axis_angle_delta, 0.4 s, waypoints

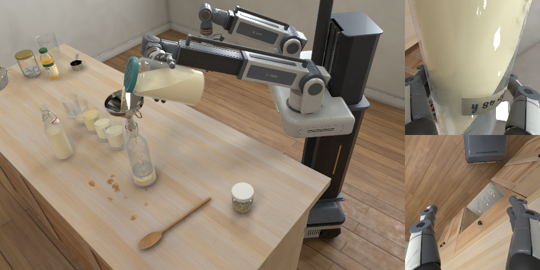R 442 -169 1055, 0 0 -100, 0 100 0, 126, tips 0 -75 146, 12 74 147, -12 74 147. L 592 439 1335, -27 96 -2, -43 -10 90, 105, tips 0 56 146, 12 -66 145, -12 -66 144. Camera 481 1356 1899, 1 -75 -66, -100 4 -7

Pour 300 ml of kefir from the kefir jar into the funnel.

right position: -0.1 -0.1 0.0; rotation: 0.54 -0.84 0.01 0.1
left position: -0.1 0.0 0.5; rotation: -0.61 0.79 0.05 0.4; gripper: 9.2; thumb: 0.0 -3.1 -0.1; index: 0.0 3.4 0.3; middle: 0.0 3.6 0.2
